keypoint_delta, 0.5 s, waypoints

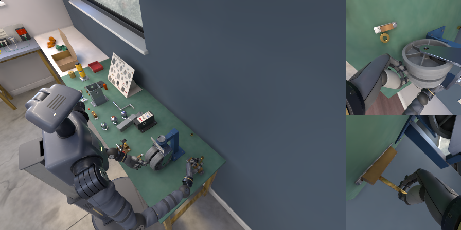R 163 1066 504, 86 0 50, -50 0 86, 7, tips 15 36 124, 24 57 125, 6 58 125, -10 41 57, -22 41 52. L -206 1080 504, 94 0 -34, -9 -97 -24, 3, tips 15 -38 124, 24 -56 125, 6 -56 125, -10 -40 66, -21 -39 60. Base. Camera 1178, -1 76 65, 100 2 0

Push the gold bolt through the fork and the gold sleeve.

R499491499496499506503499494t502517494i499493497m500492497r499500500l500501499 L500500500499496500500505502t500500500i500499500m500500500r500501500l500500500
